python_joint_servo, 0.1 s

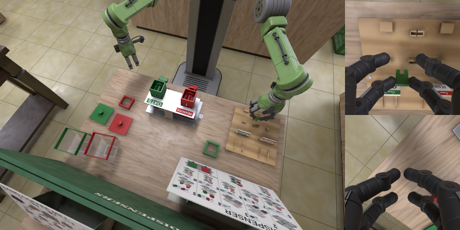R joints 12 -14 53 59 42 -122 -15, 474 -279 913, 0 0 -100, 71 71 1, 3, tips 18 -10 147, 18 10 147, -18 15 147, -18 -15 147. L joints 23 16 29 46 35 -109 -78, 541 390 882, 1 1 -100, 1 100 1, 33, tips 18 24 147, 18 -24 147, -18 -15 147, -18 15 148. Torso joints 841. Base. Camera 954 142 1575, -37 -17 -91, -34 94 -4
right.servo_j([0.212, -0.250, 0.930, 1.037, 0.738, -2.123, -0.267])
right.gripper.move(0.003)
right.move_thumb(0.018, -0.010, 0.147)
right.move_index(0.018, 0.010, 0.147)
right.move_middle(-0.018, 0.015, 0.147)
right.move_ring(-0.018, -0.015, 0.147)
left.servo_j([0.393, 0.271, 0.501, 0.804, 0.606, -1.899, -1.362])
left.gripper.move(0.033)
left.move_thumb(0.018, 0.024, 0.147)
left.move_index(0.018, -0.024, 0.147)
left.move_middle(-0.018, -0.015, 0.147)
left.move_ring(-0.018, 0.015, 0.148)
torso.move(0.841)
base.move(0.000, 0.000, 0.000)

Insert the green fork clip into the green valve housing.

right.gripper.move(0.004)
right.move_middle(-0.018, 0.015, 0.146)
right.move_ring(-0.018, -0.015, 0.146)
left.servo_j([0.294, 0.120, 0.636, 0.911, 0.645, -2.000, -1.207])
left.move_index(0.018, -0.025, 0.147)
left.move_middle(-0.018, 0.001, 0.141)
left.move_ring(-0.018, -0.002, 0.141)
